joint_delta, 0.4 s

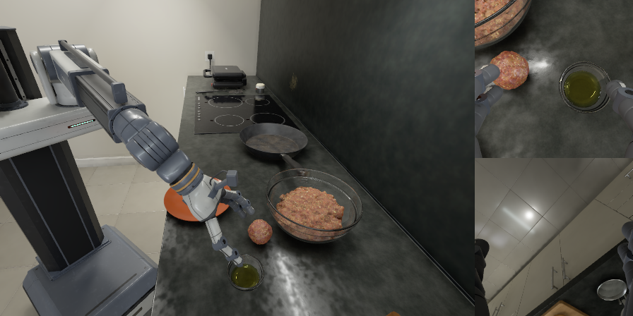R joints 16 111 158 0 -111 -106, 570 -320 288, 0 0 -100, 0 100 0, 126, tips 0 -75 146, 12 74 147, -12 74 147. L joints -12 86 220 -31 -57 140, 813 119 92, 56 32 -76, 47 -88 -3, 104, tips 0 61 146, 12 -60 147, -12 -60 147. Torso joints 715. Camera 999 -162 473, -50 69 -52, 80 60 3

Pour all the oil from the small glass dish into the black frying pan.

L470473532433531599501t500500501i500500500m500500500
